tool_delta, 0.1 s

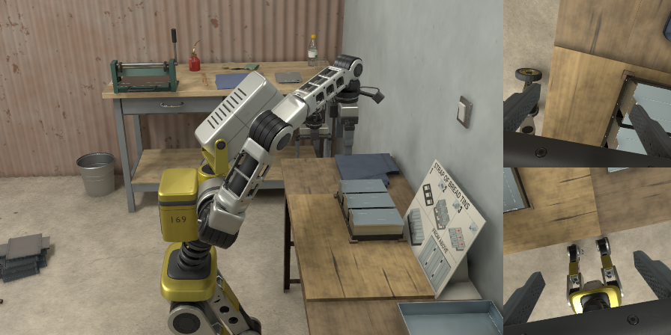R 244 576 1324, 0 100 0, 4 0 -100, 110. L 230 877 1900, 0 100 1, 100 0 3, 110. Base. Camera 1095, -1 44 90, 100 2 0

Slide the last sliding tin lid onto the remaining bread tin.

done
